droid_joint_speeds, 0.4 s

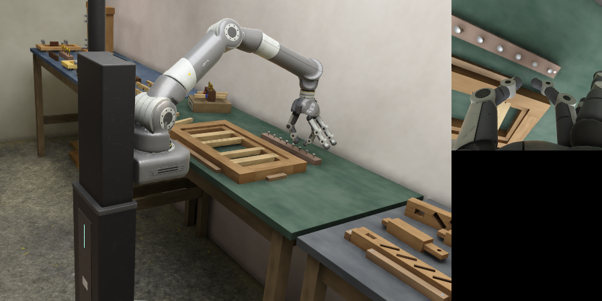R joints -19 49 -31 71 2 78 35, 736 3 987, 1 -2 -100, 34 -94 2, 17, tips 0 -22 176, 30 125 157, 0 19 178, -30 123 158. Torso joints 772. Base. Camera -623 -1294 1584, 57 75 -34, 81 -58 9

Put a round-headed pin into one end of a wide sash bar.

[0.27, 0.19, 0.06, -0.37, -0.06, 0.21, -0.26, 0.89, 0.000, 0.000, 0.000, 0.000, 0.000, 0.000, 0.000, 0.000, 0.000, 0.000, 0.000, 0.000, 0.000, 0.000, 0.000, 0.000]
